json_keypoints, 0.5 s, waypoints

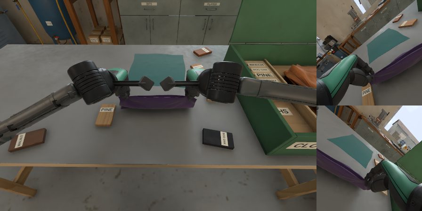R 514 -106 893, 21 0 -98, 98 0 21, 0, tips 15 38 125, 22 50 126, 4 50 126, -13 47 122, -28 49 110. L 516 111 893, 21 0 -98, -98 -1 -21, 0, tips 16 -37 125, 23 -51 126, 4 -49 126, -13 -47 122, -28 -49 109. Base. Head 0 38. Camera 168 0 1234, 66 0 -75, 0 -100 0
{"right": {"points": [489.5, -105.2, 1010.2, 504.3, -105.6, 890.7, 523.9, -105.5, 894.8], "thumb": [14.8, 37.8, 124.7], "index": [21.6, 50.3, 125.5], "middle": [4.1, 49.9, 126.2], "ring": [-12.7, 47.0, 121.8], "little": [-27.6, 49.4, 109.5]}, "left": {"points": [490.1, 111.0, 1010.3, 505.8, 111.3, 891.0, 525.4, 111.5, 895.2], "thumb": [16.3, -37.4, 125.1], "index": [22.7, -51.0, 125.9], "middle": [4.1, -48.5, 126.2], "ring": [-12.7, -47.3, 121.7], "little": [-28.0, -49.4, 108.8]}, "base": [0.0, 0.0, 0.000], "head": [0.000, 0.663]}

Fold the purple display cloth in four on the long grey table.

{"right": {"points": [453.4, -105.2, 982.0, 473.9, -105.5, 863.3, 493.2, -105.4, 868.4], "thumb": [16.5, 53.7, 119.2], "index": [20.2, 40.7, 121.7], "middle": [4.5, 45.1, 123.6], "ring": [-12.7, 47.6, 121.6], "little": [-27.5, 50.2, 109.5]}, "left": {"points": [454.8, 111.1, 982.3, 475.8, 111.4, 863.8, 495.2, 111.6, 868.9], "thumb": [16.7, -55.4, 118.5], "index": [20.6, -41.6, 122.2], "middle": [4.7, -43.1, 123.2], "ring": [-12.7, -47.2, 121.7], "little": [-27.8, -50.2, 108.7]}, "base": [0.0, -0.1, 0.000], "head": [-0.002, 0.664]}
